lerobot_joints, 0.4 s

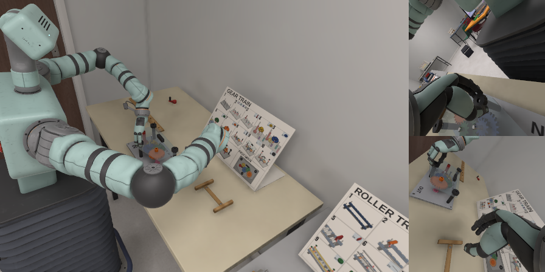R joints 70 87 -67 102 129 -55 -17, 503 -300 167, -1 -1 -100, 58 82 -1, 28, tips 13 19 104, 20 59 105, 5 59 105. L joints 89 46 -89 106 132 -56 -43, 375 10 94, 1 1 -100, 51 86 1, 21, tips 13 -23 104, 20 -57 105, 5 -58 105. Torso joints 236. Base. Camera 48 -869 807, 50 64 -59, 82 -57 7
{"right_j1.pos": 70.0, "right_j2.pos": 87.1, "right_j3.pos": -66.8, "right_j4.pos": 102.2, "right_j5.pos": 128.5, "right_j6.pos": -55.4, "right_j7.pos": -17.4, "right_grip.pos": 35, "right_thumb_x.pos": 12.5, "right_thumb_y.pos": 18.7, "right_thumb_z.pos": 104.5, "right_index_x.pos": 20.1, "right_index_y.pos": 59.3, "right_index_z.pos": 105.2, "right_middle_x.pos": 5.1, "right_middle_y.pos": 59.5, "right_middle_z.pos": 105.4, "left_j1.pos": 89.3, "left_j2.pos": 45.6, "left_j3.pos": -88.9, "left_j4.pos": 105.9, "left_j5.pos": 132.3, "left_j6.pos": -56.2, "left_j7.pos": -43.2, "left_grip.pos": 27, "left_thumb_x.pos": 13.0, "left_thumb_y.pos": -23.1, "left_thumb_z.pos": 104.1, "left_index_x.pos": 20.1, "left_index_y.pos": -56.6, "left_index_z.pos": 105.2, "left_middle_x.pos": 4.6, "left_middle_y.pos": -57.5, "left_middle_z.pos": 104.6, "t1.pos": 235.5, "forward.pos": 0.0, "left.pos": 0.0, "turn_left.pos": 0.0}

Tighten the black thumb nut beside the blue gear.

{"right_j1.pos": 69.8, "right_j2.pos": 87.1, "right_j3.pos": -66.9, "right_j4.pos": 102.3, "right_j5.pos": 128.4, "right_j6.pos": -55.2, "right_j7.pos": -17.4, "right_grip.pos": 35, "right_thumb_x.pos": 12.4, "right_thumb_y.pos": 18.9, "right_thumb_z.pos": 104.5, "right_index_x.pos": 20.1, "right_index_y.pos": 59.3, "right_index_z.pos": 105.2, "right_middle_x.pos": 5.1, "right_middle_y.pos": 59.4, "right_middle_z.pos": 105.4, "left_j1.pos": 90.2, "left_j2.pos": 31.8, "left_j3.pos": -85.9, "left_j4.pos": 88.6, "left_j5.pos": 153.6, "left_j6.pos": -94.9, "left_j7.pos": -71.5, "left_grip.pos": 26, "left_thumb_x.pos": 13.4, "left_thumb_y.pos": -21.6, "left_thumb_z.pos": 104.1, "left_index_x.pos": 20.4, "left_index_y.pos": -57.3, "left_index_z.pos": 105.0, "left_middle_x.pos": 3.8, "left_middle_y.pos": -57.6, "left_middle_z.pos": 104.6, "t1.pos": 237.1, "forward.pos": 0.2, "left.pos": 0.1, "turn_left.pos": 0.0}
